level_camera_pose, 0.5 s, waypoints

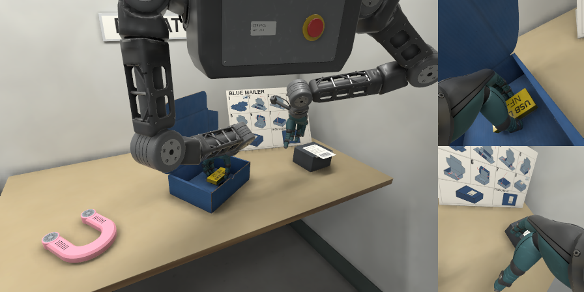R 274 423 921, -12 99 -9, 50 14 85, 96, tips 15 -12 123, 24 106 124, 6 106 125, -10 41 66. L -3 549 897, -1 100 0, 82 1 -57, 50, tips 15 -10 125, 21 -75 126, 4 -75 125, -13 -75 122. Base. Camera 577, 0 43 90, 100 0 0
R569606480488599491550514585096t500500500i500500500m500500500r500500500 L499637474499600500582501443050t500500500i500500500m500500500r500500500 B500500500

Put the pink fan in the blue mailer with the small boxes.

Ri500500501 L499633474499600500582501443054t500497500i500493499m500494500r500493500
